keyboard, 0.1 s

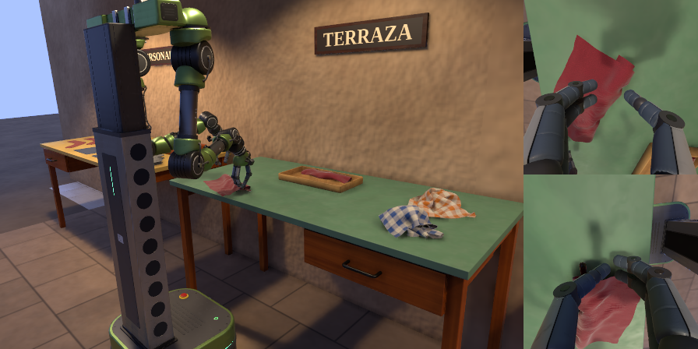R -108 502 1701, -3 100 -2, -73 -3 -69, 4, tips 0 -9 146, 12 12 146, -12 12 146. L -226 452 1953, 0 100 1, 64 0 77, 37, tips 0 28 146, 12 -27 147, -12 -26 146. Base. Camera 1355, -1 26 96, 100 4 0

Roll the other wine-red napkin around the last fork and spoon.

R> d10 f2 w3 x4 index 0 -2 0 middle 0 -2 0
